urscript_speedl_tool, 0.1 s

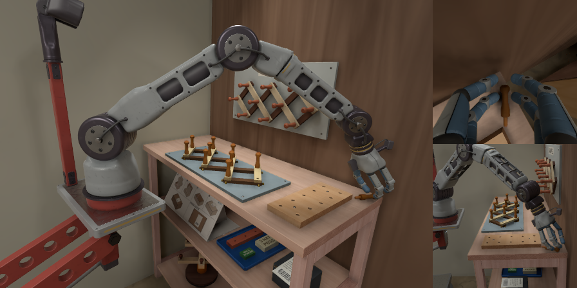R 509 335 702, 49 87 7, 15 0 -99, 21, tips 18 -18 147, 18 18 147, -18 19 146, -18 -18 147. Base. Camera 371, 1 28 96, 100 -2 0

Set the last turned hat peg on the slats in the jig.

speedl(in_tool([-0.015, 0.001, 0.030, 0.00, 0.00, 0.00]), a=5)
rq_move(213)
set_thumb([0.000, 0.000, 0.000])
set_index([0.000, 0.000, 0.000])
set_middle([0.000, 0.000, 0.000])
set_ring([0.000, 0.000, 0.000])
set_base([0.000, 0.000, 0.00])
